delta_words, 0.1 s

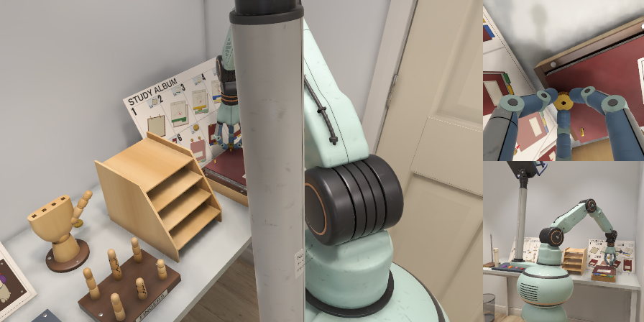R -24 641 981, 0 100 1, 2 1 -100, 20, tips 0 -17 146, 15 9 146, -17 10 146. Base. Camera 1482, 1 59 81, 100 -1 0

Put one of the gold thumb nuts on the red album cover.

R down 2 close 15t500509496i491494495m510492495
